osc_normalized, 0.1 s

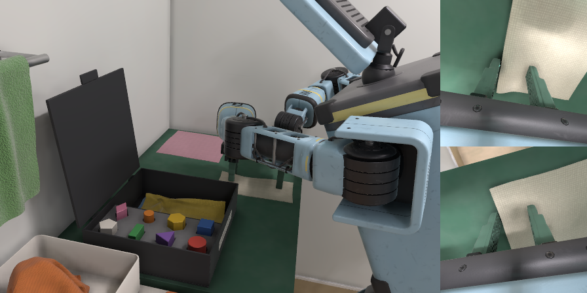R 374 -179 13, 1 1 -100, -31 95 0, 40. L 528 -129 13, 0 0 -100, -31 95 0, 39. Base. Camera -6 925 629, 45 -80 -40, -86 -51 6

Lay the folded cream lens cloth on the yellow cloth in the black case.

[-0.003, 0.009, 0.000, 0.000, 0.000, 0.000, 0.40, -0.004, 0.011, 0.000, 0.012, 0.000, 0.000, 0.40, 0.000, 0.000, 0.000]
